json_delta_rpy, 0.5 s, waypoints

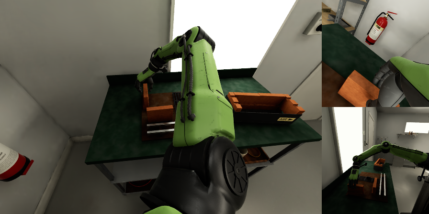R 473 -554 108, 0 0 -100, 76 65 0, 37, tips 15 21 124, 21 73 125, 4 73 126, -12 74 121. Base. Head -60 45. Camera 90 -71 568, 35 -62 -70, -87 -49 0

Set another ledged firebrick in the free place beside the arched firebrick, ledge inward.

{"arm": {"position": {"x": 1.1, "y": -0.4, "z": -8.9}, "rotation": {"roll": 0.1, "pitch": -0.3, "yaw": 0.0}, "thumb": {"thumb_x": 0.1, "thumb_y": -0.2, "thumb_z": 0.0}, "index": {"index_x": 0.0, "index_y": 0.7, "index_z": 0.0}, "middle": {"middle_x": 0.0, "middle_y": 0.8, "middle_z": -0.1}, "ring": {"ring_x": 0.0, "ring_y": -0.2, "ring_z": 0.0}}, "head": {"pan": 0.2, "tilt": 0.1}}
